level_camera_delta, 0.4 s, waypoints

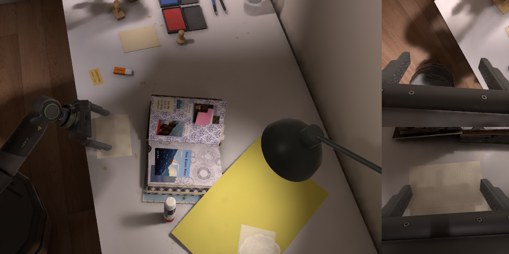R -168 1290 692, 71 70 10, 14 0 -99, 109. L -380 1083 1138, 3 99 13, 92 2 -38, 110. Camera 2083, 6 87 48, 100 -7 0

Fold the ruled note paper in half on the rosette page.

R516528502500500500500 L501500500500500500500
